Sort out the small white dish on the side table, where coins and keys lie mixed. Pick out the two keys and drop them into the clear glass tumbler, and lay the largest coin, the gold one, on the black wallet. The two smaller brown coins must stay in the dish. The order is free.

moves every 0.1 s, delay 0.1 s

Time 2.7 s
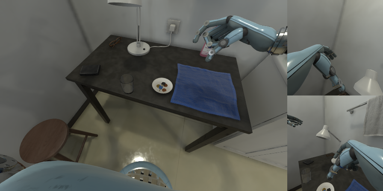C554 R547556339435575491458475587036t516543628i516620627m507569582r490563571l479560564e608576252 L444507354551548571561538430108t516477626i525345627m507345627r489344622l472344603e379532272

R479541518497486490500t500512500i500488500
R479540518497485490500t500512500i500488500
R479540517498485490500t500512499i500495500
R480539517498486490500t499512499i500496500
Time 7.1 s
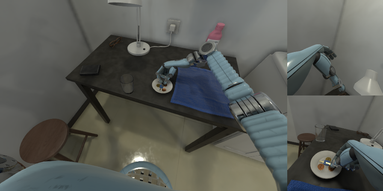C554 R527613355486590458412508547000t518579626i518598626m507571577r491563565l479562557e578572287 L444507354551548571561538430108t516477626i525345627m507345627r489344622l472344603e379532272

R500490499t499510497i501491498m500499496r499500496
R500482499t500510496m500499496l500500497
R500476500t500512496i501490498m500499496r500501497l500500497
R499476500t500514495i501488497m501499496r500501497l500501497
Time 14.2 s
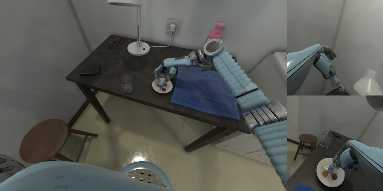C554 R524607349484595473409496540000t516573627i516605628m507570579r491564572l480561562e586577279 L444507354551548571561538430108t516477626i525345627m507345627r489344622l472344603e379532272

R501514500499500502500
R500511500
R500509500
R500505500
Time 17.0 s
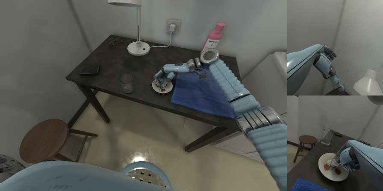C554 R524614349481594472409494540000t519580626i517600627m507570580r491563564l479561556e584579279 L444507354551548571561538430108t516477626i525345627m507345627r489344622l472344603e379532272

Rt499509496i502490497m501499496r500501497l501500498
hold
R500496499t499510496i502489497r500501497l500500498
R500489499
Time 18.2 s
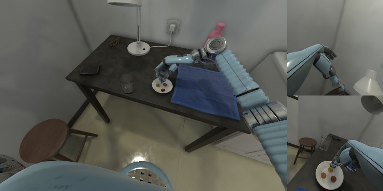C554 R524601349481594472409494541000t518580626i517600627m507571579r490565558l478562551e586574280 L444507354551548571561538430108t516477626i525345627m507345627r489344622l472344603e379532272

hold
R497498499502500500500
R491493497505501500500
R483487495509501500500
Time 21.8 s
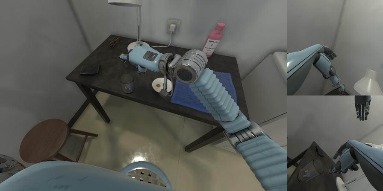C554 R494578342486590541419465547022t516556630i517620628m507569582r491563571l479561563e584590268 L444507354551548571560538430108t516477626i525345627m507345627r489344622l472344603e380532272

R549494488501508499500t500504498
R550494488501508499500t500501499
R550494488501509498500t500501499
R550495488501509498500
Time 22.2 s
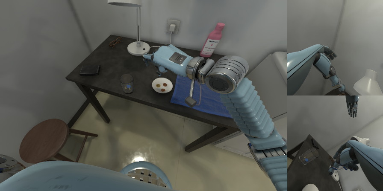C554 R516574336492589545425465556021t517557628i517620627m506569582r491563571l479561563e597588254 L444507354551548571560538430108t516477626i525345627m507345627r489344622l472344603e379532272

R550495489501508499500e524493463
R550495489501508499500
R550494488501509498500
R550494488501509498500
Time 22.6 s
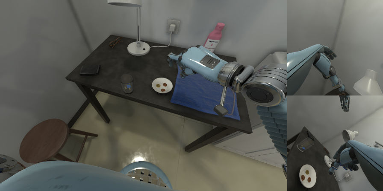C554 R538572331500588548432465564020t517558627i517620627m506569582r491563571l479561563e607584237 L444507354551548571560538430108t516477626i525345627m507345627r489344622l472344603e379532272

R548495489501508499500
R546495490501508499500e509492463
R538496492501507499500
R527497494501505499500
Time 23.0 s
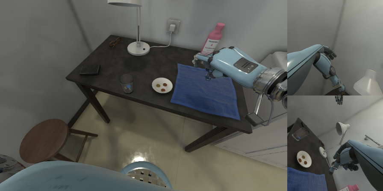C554 R559569326507587549440465571020t517558627i517620627m506569582r491563571l479561563e611580221 L444507354551548571560538430108t516477626i525345627m507345627r489344622l472344603e379532272

R516498497
hold
hold
hold
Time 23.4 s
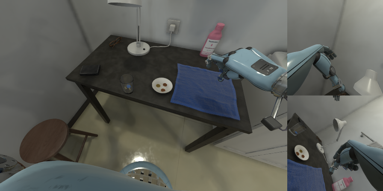C554 R564569325509587549442464573020t517558627i517620627m506569582r491563571l479561563e612579218 L444507354551548571561538430108t516477626i525345627m507345627r489344622l472344603e379532272

Li499500500m500502500
Li497500500m499522502r500512503l500503502
Li494500500m498556491r499548501l502530515
Li493500500m500573472r500579478l507571508
Li494500500m502561455r501576450l509588473
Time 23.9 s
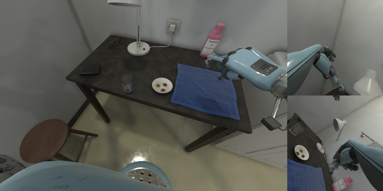C554 R564569325509587549442465573020t517558627i517620627m506569582r491563571l479561563e612579219 L444507354551548571561538430104t516477626i522345627m505369628r488361626l472352608e379532272

Lr501545452l505561449
Lr501515471l502525456
Lt500500499m500503494l500502478
Lt500501499r501501497l501501492
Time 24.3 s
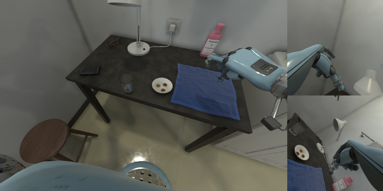C554 R564569325509587549442465573020t517558627i517620627m506569582r491563571l479561563e612579219 L444507354551548571561538430073t516477627i516345627m507430584r489436574l478439570e379532272

Lt500501500r501500498l501500495
Lt500502499i500502500l502500497
L500505503t500494501i500512500
L500512507499501501500t500490502i500512500l501500499
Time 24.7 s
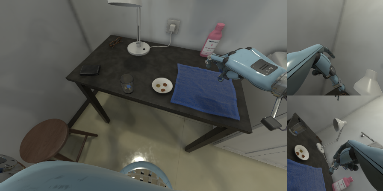C554 R564569325509587549442465573020t517558627i517620627m506569582r491563571l479561563e612579219 L444507355551548571561539430072t516477627i516346627m507431582r491437572l479439564e379533272

L500522513497502503500t500489500i500512500
L500531519495502504500t500489500i500512500
L501538522494503505500t500489499i500512500e499506498
L503542523494504506500t500493500i500512500
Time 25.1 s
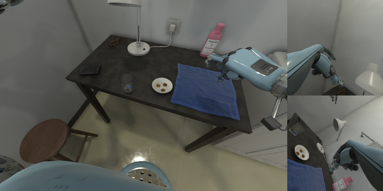C554 R564568325509587549442465573020t517558627i517620627m506569582r491563571l479561563e612579219 L444518361550555567557537427050t516463628i516363627m507431582r491437572l479439563e379536272

L506543522494504506500i500512500
L509543520493504506500t500495499i500512500
L513544517493505507500t500492500i500512500
L516544514493507508500t500488500i500512500
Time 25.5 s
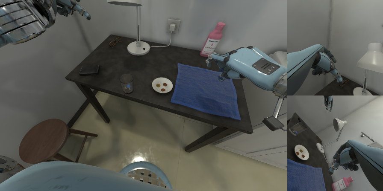C554 R564568325509587549442465573020t517558627i517620627m506569582r491563571l479561563e612578219 L447538370548566558548535420036t516457628i516378627m507431582r491437572l479439563e380538275

L520543511492508508500t500489500i500512500
L524542508492508509500t499488499i500511500
L528540504492508510500t499488499i500505500e512517519
L531537500492509510500t499488499i500504500e514516519
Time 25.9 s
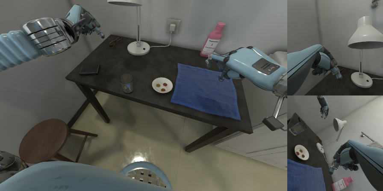C554 R564568325509587549442465573020t517558627i517620627m506569582r491563571l479561563e612578218 L456558374545578544534531411016t517444628i516392627m507431582r491437572l479439563e385547282

L534534496492509509500t499489500e516517520
L536534494493509510500t499488499e518517521
L538531491493510510500t499496501m500501499r500500499l501500499
L540528489493510510500t499499499i500504500m500501496r500500496l501500496
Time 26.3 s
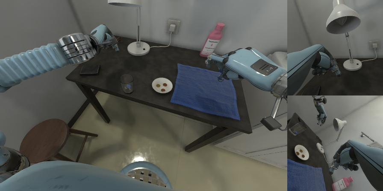C554 R564569325509587549442465573020t517558627i517620627m506569582r491563571l479561563e612579218 L471575371536589529517524404004t517432627i516393627m507430582r491437572l479439563e393555292

L541526487494510510500t499498501i500502500m500501500r499500500l501500500
L541524486494511510500t499496500r500500501
L542522485494511510500t499496500i500502499m501501497r500500499l501500500
L543521484494510510500t499499499i500501500m500499500r500500501l501500501e532509523
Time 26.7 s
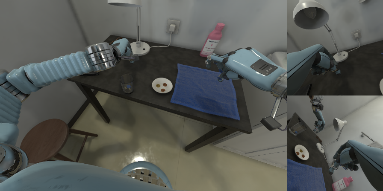C554 R564569325509587549442465573020t517558627i517620627m506569582r491563571l479561563e612579218 L487585366527595517500517401000t518429628i516394627m507432582r490437571l479439562e402561299

L543521483495510510500t498501500i500503500m500499498r500500499l501500499e534508522
L543520483495510510500t499502499i500499500m500498500r500500502l501500501e537508520
L542519483496510510500t498502499e539508518
L540517484496509510500t498501499e538506516
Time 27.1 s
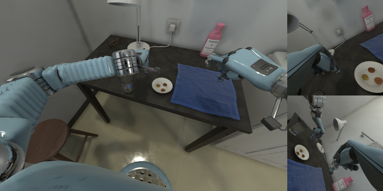C554 R564569325509587549442465573020t517558627i517620627m506569582r491563571l479561563e612579218 L508596357511599505481507402000t518427627i517395627m507432581r491437571l480439562e422566311

L533514487497507508500i500501500e532504512
L523509491498506505500
R500500499 L512505495
L504502498499501501500
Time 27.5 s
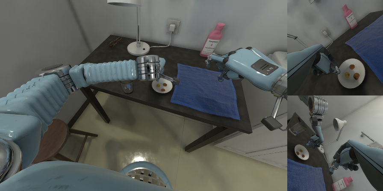C554 R564568325509587549442465573020t517558627i517620627m506569582r491563571l479561563e612579218 L520602352500600500471500404000t517428626i517394627m507431581r491437572l480439563e433567314

hold
hold
L499501500
L499507500
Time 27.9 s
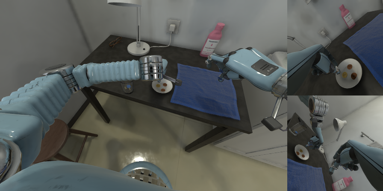C554 R565569325509587549442465573020t517558627i517620627m506569582r491563571l479561563e612579218 L520602351500600500470500404000t517428626i517394627m507431581r491437572l480439563e433567314

L499513500
L499519499
L498522500
L499518500
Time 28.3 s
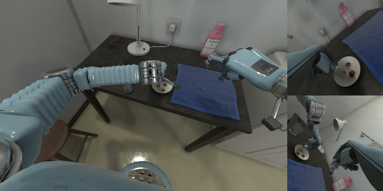C554 R565569325509587549442465573020t517558627i517620627m506569582r491563571l479561563e612579218 L520609351500600500470499405000t517428626i517394627m507431581r491437572l480439563e433571312

L499513499
L500510500
L500509500
L500505500
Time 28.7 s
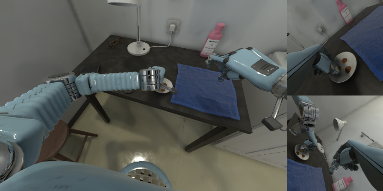C554 R565569325509587549442465573020t517558627i517620627m506569582r491563571l479561563e612579218 L520614352500600500470500405000t516428626i517394627m507431581r491437572l480439563e432573311

L499505499
L499505500500500500500t500493500i500504500
hold
hold
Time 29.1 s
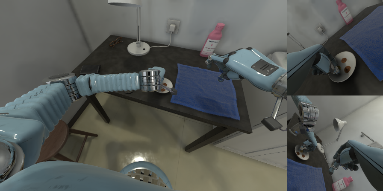C554 R565569325509587549442465573020t517558627i517620627m506569582r491563571l479561563e612579218 L520614352500600500470500405000t516426627i517395627m507430581r491437572l480439563e432574311

Lt500499499i500505501m500502500
Lt500490497i500505500
hold
Lt500487496i501509497m500502498r499500498l500500498
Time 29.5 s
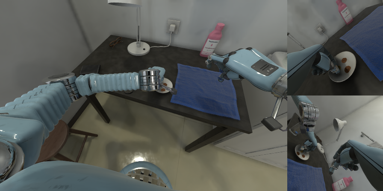C554 R565569325509587549442465573020t517558627i517620627m506569582r491563571l479561563e612579218 L520614352500600500470500405000t517425627i517398628m507429582r491437572l480439563e432573311

Lt500481493i503519494m500502496r500501496l500500496
Lt501476489i505527490l501500496
Lm500501496r500500496l501500496
Lm501501496r500500496l501500497
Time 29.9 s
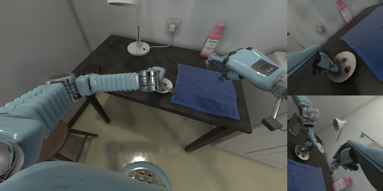C554 R565569325509587549442465573020t517558627i517620627m506569582r491563571l479561563e612579218 L520614352500600500470500405000t518421626i517399627m506428580r491438568l479439559e432574311

Lt501476489r499500496l501500497
Lm501501496r499500496l501500497
Lm500501496r499500496l500500497
hold
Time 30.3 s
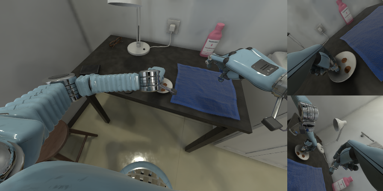C554 R565569325509587549442465573020t517558627i517620627m506569582r491563571l479561563e612579218 L520614352500600501470501404000t518421626i517399627m507427579r491438564l479439555e432574311

L500501498r500499497l500500497
L500494498e500494503
L500485499e500489506
L499476500t501478490i504525491r499499498l500499498
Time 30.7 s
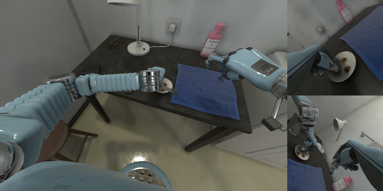C554 R565569325509587549442465573020t517558627i517620627m506569582r491563571l479561563e612579218 L520613351500600500470500405000t518420626i517399627m506427579r491438560l479439552e432571312

L499476500t500482492i503520493r499499498l500499498
L500481500t500487495i502516495r499499497l500499497
L501488500t500490496i501513496m501501496r500498498l500499498
hold
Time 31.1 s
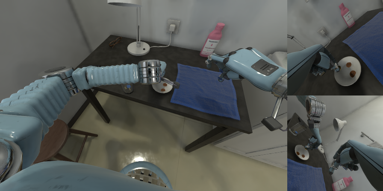C554 R565569325509587549442465573020t517558627i517620627m506569582r491563571l479561563e612579218 L520604351500600500470500404000t518420626i517398628m506428579r490437558l478438551e432568313

Lr500498500l501500500
hold
hold
L492497504503499500500
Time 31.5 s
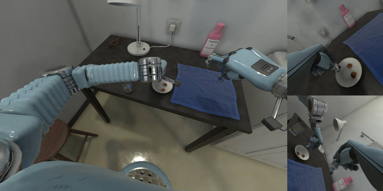C554 R565569325509587549442465573020t517558627i517620627m506569582r491563571l479561563e612579218 L520603351500600500470500405000t518420626i518398628m507428579r491435557l478437550e433568314

L483493508506497500500
L472490513508495499500
L464488518510493498500e471493491
L458488520511492498500e467491489
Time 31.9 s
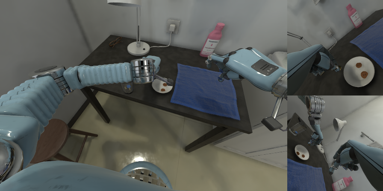C554 R565569325509587549442465573020t517558627i517620627m506569582r491563571l479561563e612579218 L509599358501599512477512403000t518420626i518398628m507428579r491435557l478437550e423566311

L455489520511492499500i501513496l501500501e467492486
L454491520509492498500t499488496i501514496e467493483
L453492519508491497500t499486495i502517495e469492482
L452495518506490498500t500483493i504520493m500501496e471491482
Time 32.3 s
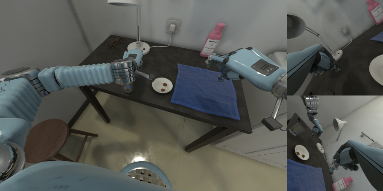C554 R565569325509587549442465573020t517558627i517620627m506569582r491563571l479561563e612579218 L489595367502596526490526404000t518420626i517398627m507427578r491435557l478437551e409562304

L452497517504490498500t500481491i504522492m500501496e473490482
L451499517502491497500t500479490i504525491e475488482
L451502516501490497500t501477489i505527489e477487483
L451504515499490497500
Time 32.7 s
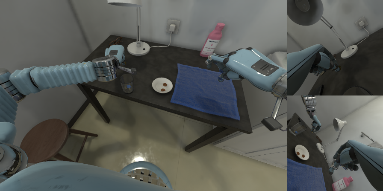C554 R565569325509587549442465573020t517558627i517620627m506569582r491563571l479561563e612579218 L467594375502595530506530405000t517419626i523398628m506427578r491435557l478437551e397557296

L451506514497490498500m501501496
L450509512496490498500
L451511511494490498500
L452512510492490498500e491485492
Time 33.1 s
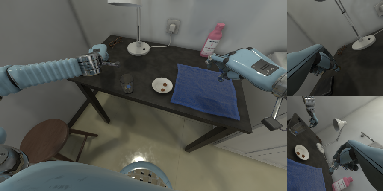C554 R565569325509587549442465573020t517558627i517620627m506569582r491563571l479561563e612579218 L445598381501597524521523405000t518419626i517398628m507428578r491435557l478437551e391552290

L452514509491490499500e494487495
R500500500 L454516508491490499500e496491497
L458517507490490500500
L467513505491493500500
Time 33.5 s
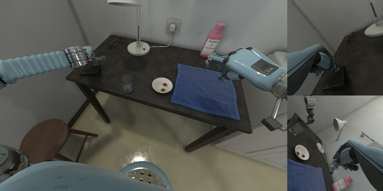C554 R565568325509587549442465573020t517558627i517620627m506569582r491563571l479561563e612579218 L425605384501600509536508407000t518419626i517398628m507428578r491435557l478437551e389547288

L476510503494495500500
L482508502495496501500
L486507501496497501500
L492503500t500481492i504523492l500500499
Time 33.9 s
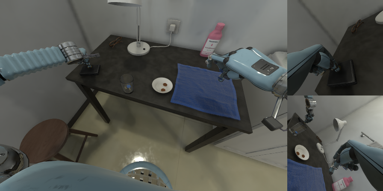C554 R565568325509587549442465573020t517558627i517620627m506569582r491563571l479561563e612579218 L416609385500600500542500409000t518419626i517398628m507428578r491435557l478437551e389547289

Lt500485494i504519494r499499498l500500498
L500500500t499489496i502514496
Lt499490496i502513496r499499499l501500499
Lt499491497i501511497r500500501l501500501
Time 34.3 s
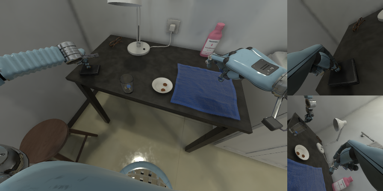C554 R565568325509587549442465573020t517558627i517620627m506569582r491563571l479561563e612579218 L415610385500600500542500409000t518420626i517398628m507427578r490435556l478437549e389547289

L500503500t499494498i502508498
L500507500t499495498i501506498
L500507499t499496499i501504499
L500504499t498497499m500501497r500500501l501501501
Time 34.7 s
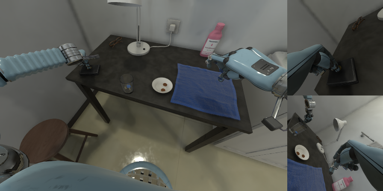C554 R565568325509587549442465573020t517558627i517620627m506569582r491563571l479561563e612579218 L415611385500600501542501409000t518420626i517398627m507428578r490435557l478437550e389548289

L501504499499500500500t498499500i500502500m500501498r500502503l501500502
Lt498503500i499499500m500502500r500501505l501501507
Lt498506500i499497500m501502501r500501511l502503508
L500504499t498508500r500501507l501502509
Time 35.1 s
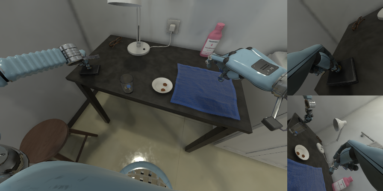C554 R565568325509587549442465573020t517558627i517620627m506569582r491563571l479561563e612579218 L415611385500600500542500409000t518421626i517397627m506430579r491436563l479439556e389548289

Lt498509500i499497500m501501501r500500504l501500505
Lt497508500r500500503l501500502
Ll501499502
Li499498501m500501502r500500503
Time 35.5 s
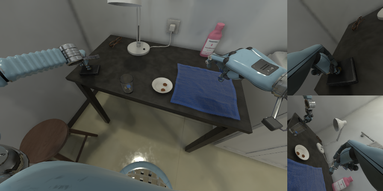C554 R565568325509587549442465573020t517558627i517620627m506569582r491563571l479561563e612579218 L415612385500600500542500409000t516429626i517395627m507430580r491437569l479440562e389548289

Lr500500503
Ll501500500
Lt500501501i499498501
hold
